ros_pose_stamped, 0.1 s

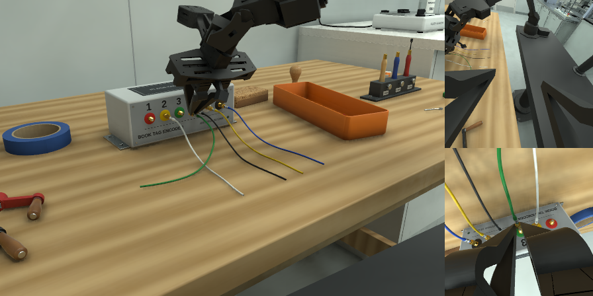R 586 -65 73, 58 14 -80, -14 99 7, 7. L 298 220 276, -20 -84 -50, -97 25 -3, 66. Camera -16 230 264, 80 -47 -37, -51 -86 -1
right_pose: {position: {x: 0.5864, y: -0.0649, z: 0.0727}, orientation: {x: -0.058, y: 0.947, z: 0.053, w: 0.310}}
right_gripper: {position: 0.0072}
left_pose: {position: {x: 0.2978, y: 0.2202, z: 0.2763}, orientation: {x: 0.525, y: -0.689, z: 0.318, w: 0.386}}
left_gripper: {position: 0.0660}

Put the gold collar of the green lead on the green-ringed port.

right_pose: {position: {x: 0.5936, y: -0.0659, z: 0.0678}, orientation: {x: -0.058, y: 0.948, z: 0.052, w: 0.310}}
right_gripper: {position: 0.0000}
left_pose: {position: {x: 0.2977, y: 0.2202, z: 0.2764}, orientation: {x: 0.526, y: -0.688, z: 0.317, w: 0.387}}
